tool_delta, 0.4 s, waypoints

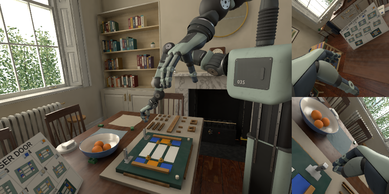R -23 380 950, 1 100 0, -93 1 37, 0, tips 12 33 104, 20 41 105, 5 43 105, -9 35 52. L 85 54 392, 0 100 0, 90 0 44, 81, tips 13 10 103, 18 -89 104, 3 -89 105, -11 -90 102. Base. Camera 539, -1 23 97, 100 6 0

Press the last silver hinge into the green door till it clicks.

R478471442499500501532t501483500i501522500m500520500r500499503 L501500500500500500500 B500500500
